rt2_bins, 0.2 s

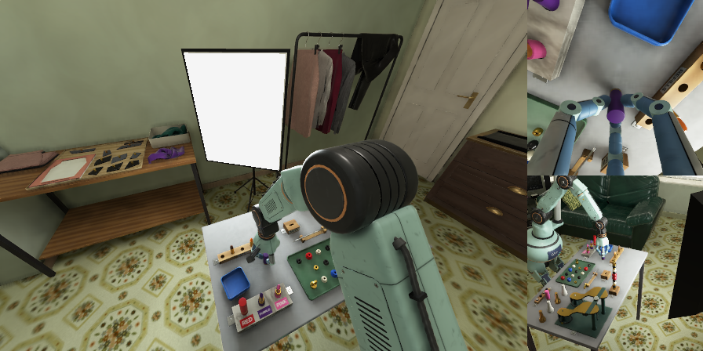R 419 108 46, 0 0 -100, 98 22 0, 18, tips 0 -16 146, 15 9 146, -14 9 146. Base. Camera 62 192 709, 79 -16 -59, -20 -98 0

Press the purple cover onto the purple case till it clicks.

0 128 128 134 128 128 128 250 128 128 128 128 128 128 128 128 128 128 128 128
